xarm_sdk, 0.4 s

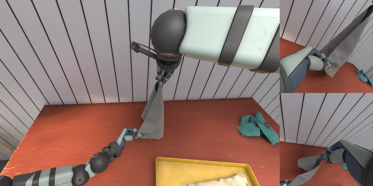R 524 -93 1259, 13 22 -97, 81 -59 -2, 0, tips 11 43 101, 18 37 104, 3 44 106, -11 38 102. L 460 -28 1006, 12 -99 -12, -99 -12 -1, 0, tips 12 -36 105, 18 -41 105, 3 -39 106, -11 -38 102. Base. Head -3 42. Camera 138 -4 1541, 74 -4 -67, -5 -100 0
right.set_servo_cartesian([524.2, -92.6, 1259.0, -178.5, -14.9, 53.3])
right.set_gripper_position(0)
right.move_thumb(11.3, 43.4, 101.3)
right.move_index(17.7, 37.1, 103.6)
right.move_middle(2.7, 44.2, 105.9)
right.move_ring(-10.7, 38.0, 102.2)
left.set_servo_cartesian([459.6, -28.0, 1005.5, -175.5, -82.9, -87.8])
left.set_gripper_position(0)
left.move_thumb(12.3, -35.7, 104.6)
left.move_index(18.3, -41.4, 105.3)
left.move_middle(3.5, -39.5, 106.1)
left.move_ring(-11.0, -38.5, 102.2)
base.move(0.0, 0.0, 0.0)
head.move(-3.1, 42.0)

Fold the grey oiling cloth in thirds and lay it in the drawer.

right.set_servo_cartesian([523.9, -109.3, 1249.8, -172.8, -11.6, 42.0])
right.move_thumb(18.1, 71.9, 79.9)
right.move_index(14.6, 17.0, 90.7)
right.move_middle(4.0, 30.6, 98.7)
right.move_ring(-10.6, 38.7, 102.2)
left.set_servo_cartesian([452.7, -23.7, 1008.4, -175.3, -81.5, -89.2])
left.move_thumb(19.1, -75.0, 77.2)
left.move_index(14.3, -17.4, 91.6)
left.move_middle(4.7, -25.6, 97.1)
left.move_ring(-10.9, -38.7, 102.2)
head.move(-3.2, 41.9)
